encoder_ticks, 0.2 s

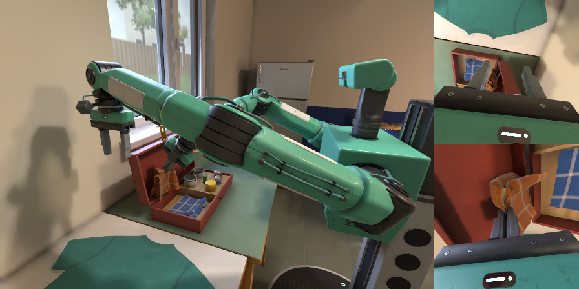R joints 117 -7 -113 70 -93 66 -8, 712 149 169, 61 -1 -79, -79 2 -61, 4. L joints 120 27 -111 44 -67 104 -75, 747 340 299, 1 0 -100, 100 -1 1, 58. Torso joints 458. Base. Camera 290 775 516, 31 -90 -31, -94 -33 2
3378,1963,758,2841,986,2800,1952,4,3410,2355,785,2551,1286,3226,1192,58,458,0,0,2048

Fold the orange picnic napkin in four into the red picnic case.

3353,1961,736,2862,956,2779,1991,6,3410,2355,785,2551,1286,3226,1192,58,458,0,0,2048
